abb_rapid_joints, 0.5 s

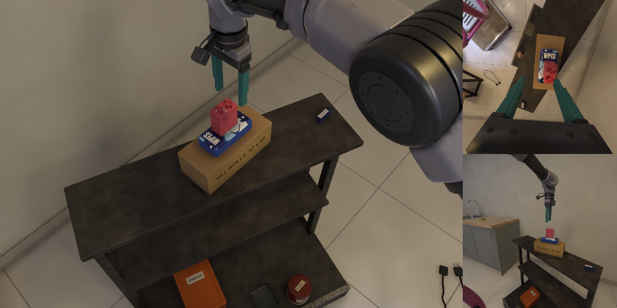R joints -40 51 -12 60 -14 83 50, 832 321 275, 0 1 -100, 70 71 1, 58. Camera 227 314 871, 59 1 -80, -2 -100 -3
MoveAbsJ [-39.8,51.1,-11.9,59.6,-13.6,82.6,49.5], vmax, fine, tool0;
g_MoveTo 58.3;

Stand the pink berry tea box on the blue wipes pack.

MoveAbsJ [-40.5,46.4,-12.1,66.3,-13.3,80.5,50.0], vmax, fine, tool0;
